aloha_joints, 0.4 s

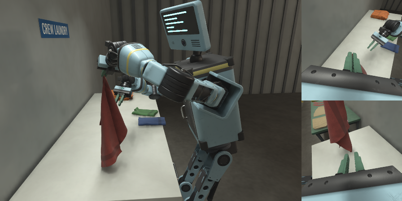R joints 63 36 -38 110 79 -68 -24, 506 -81 1102, 31 76 -57, 95 -29 13, 17. L joints 129 49 -89 98 115 -53 -23, 535 129 1322, 45 -68 -58, -89 -37 -25, 3. Torso joints 493. Base. Camera 356 1134 1489, -4 -95 -29, -100 5 -2
[2.258, 0.855, -1.556, 1.711, 2.000, -0.922, -0.404, 0.02, 1.102, 0.632, -0.665, 1.919, 1.381, -1.182, -0.423, 0.15, 0.493, 0.000, 0.000, 0.000]

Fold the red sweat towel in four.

[2.360, 0.840, -1.666, 1.772, 1.862, -0.865, -0.071, 0.00, 1.009, 0.628, -0.665, 1.894, 1.380, -1.100, -0.492, 0.22, 0.493, 0.000, 0.000, 0.000]
